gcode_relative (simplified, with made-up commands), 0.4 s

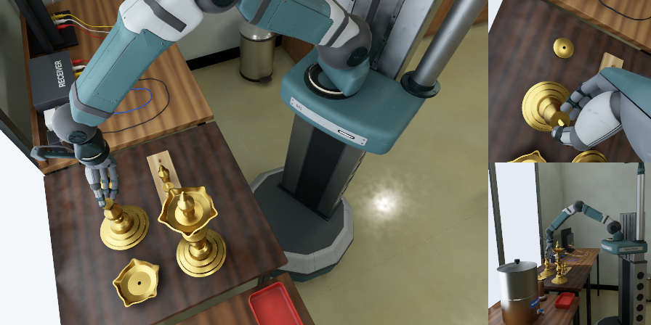R 601 -264 162, 46 39 -80, -60 -52 -60, 22, tips 15 27 124, 21 64 125, 4 63 125. Base. Camera 670 218 855, -43 -35 -83, -64 77 1

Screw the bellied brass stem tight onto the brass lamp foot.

G91 G1 X-1.9 Y5.6 Z-0.2 A0.3 B0.1 C-45.5 S6.4
M100 (thumb) -0.6 -1.4 -0.1
